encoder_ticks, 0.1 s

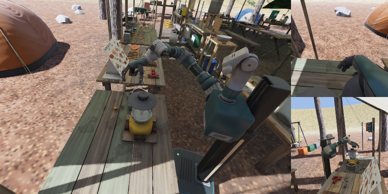R joints 118 33 -84 97 -88 65 -101, 552 62 1067, -2 55 -83, 100 4 1, 75, tips 15 1 124, 24 92 125, 7 92 125, -10 40 66, -22 39 59. Torso joints 481. Camera 329 628 1441, 19 -76 -62, -95 -30 8
3385,2428,1087,3148,1042,2784,904,75,15,1,124,24,92,125,7,92,125,-10,40,66,-22,39,59,481

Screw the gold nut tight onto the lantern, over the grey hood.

3391,2370,1058,3030,1041,2846,780,75,15,1,124,24,92,125,6,92,125,-10,40,65,-21,39,58,481
